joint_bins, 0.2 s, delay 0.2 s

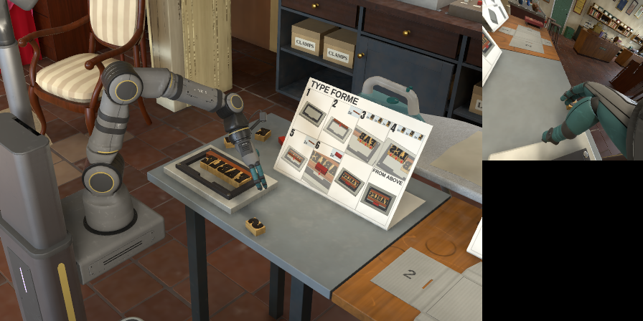R joints 40 9 19 111 -49 63 139, 388 -268 93, 29 -20 -94, -63 -78 -3, 63, tips 12 1 105, 17 77 105, 3 77 105. Torso joints 480. Base. Camera -646 -1231 1044, 60 60 -53, 71 -71 0

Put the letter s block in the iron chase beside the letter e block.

134 132 123 123 129 131 81 200 128 128 128 128 128 128 128 128 128 128 128 128 128
